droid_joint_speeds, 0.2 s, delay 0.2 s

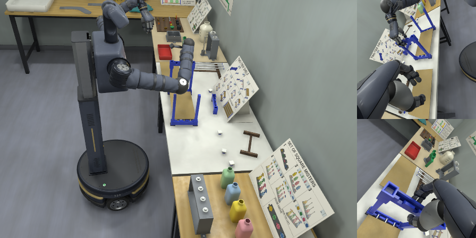R joints 74 6 -62 84 75 -76 -8, 514 131 244, 1 1 -100, 20 98 1, 31, tips 15 24 124, 24 70 126, 6 70 125, -10 40 62, -22 40 56. L joints 125 102 -94 102 -57 101 128, 330 470 338, 0 -1 -100, -42 91 -1, 28, tips 15 -26 124, 23 -68 125, 7 -68 126, -10 -40 66, -21 -39 60. Torso joints 651. Base. Camera -43 -1562 1222, 25 73 -63, 96 -26 8

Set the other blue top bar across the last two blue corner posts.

[0.12, -0.03, 0.08, -0.03, 0.08, -0.11, 0.03, 0.68, 0.000, 0.000, 0.000, 0.000, 0.000, 0.000, 0.000, 0.000, 0.000, 0.000, 0.000, 0.007, 0.000, 0.000, 0.000, 0.00, 0.00, 0.00, 0.00, 0.00, 0.00, 0.00, 0.71, 0.000, 0.000, 0.000, 0.000, 0.000, 0.000, 0.000, 0.000, 0.000, 0.000, 0.000, 0.000, 0.000, 0.000, 0.000, 0.000, 0.000, 0.000, 0.00]
